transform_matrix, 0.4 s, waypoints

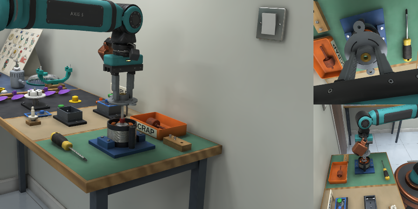R 665 -104 164, 0 0 -100, -94 33 0, 38. Camera -279 -803 442, 83 51 -25, 53 -85 4
matrix: -0.333 -0.943 -0.002 0.665 -0.943 0.333 0.002 -0.104 -0.001 0.003 -1.000 0.164; gripper: 0.038

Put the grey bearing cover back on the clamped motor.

matrix: -0.336 -0.942 0.003 0.664 -0.942 0.336 0.004 -0.105 -0.005 -0.001 -1.000 0.148; gripper: 0.027
